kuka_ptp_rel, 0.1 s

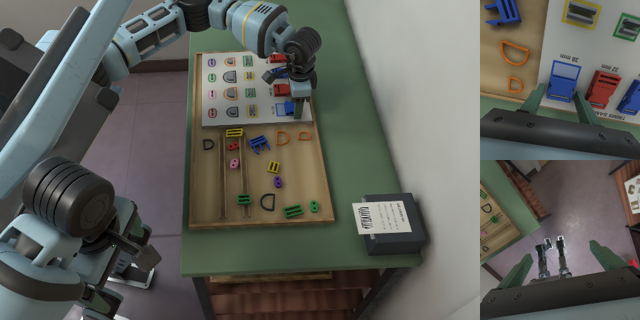R joints 161 39 -83 106 -52 110 -105, 396 -173 311, 0 0 -100, 0 -100 0, 110. L joints 131 63 -97 84 -87 89 -141, 559 456 38, 1 0 -100, -32 95 0, 57. Torso joints 294. Base. Camera 641 -337 907, -17 55 -82, 96 27 -2

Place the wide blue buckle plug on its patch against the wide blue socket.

L: PTP_REL {A1 0.35, A2 -0.04, A3 0.19, A4 -0.04, A5 0.10, A6 0.53, A7 0.01}
